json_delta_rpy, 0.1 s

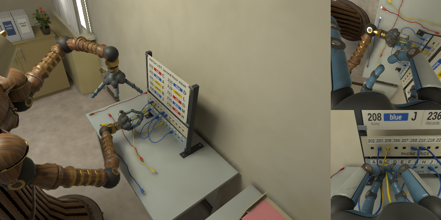R 749 267 936, 98 19 4, 16 -68 -71, 2, tips 0 -10 177, 12 0 178, -1 11 177, -10 -1 178. L 588 205 1197, 0 0 -100, 26 96 0, 20, tips 0 20 163, 145 0 159, -1 -20 162, -146 0 158. Base. Camera 374 -921 2049, 33 68 -65, 91 -42 2

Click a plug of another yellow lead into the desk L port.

{"right": {"position": {"x": 5.4, "y": 10.3, "z": -10.6}, "rotation": {"roll": -0.1, "pitch": 0.6, "yaw": -0.6}, "grip": 0.00}}
